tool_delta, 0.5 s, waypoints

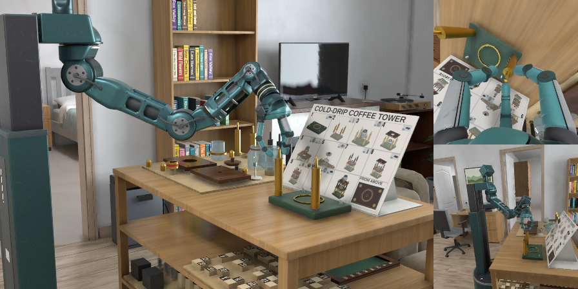R 180 290 1519, 15 98 -14, -49 19 85, 35, tips 0 -26 152, 22 13 153, -22 13 152. Base. Camera 1273, 0 18 98, 100 1 0

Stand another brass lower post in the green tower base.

R444528432500496482501t500501500i500500500m500500500
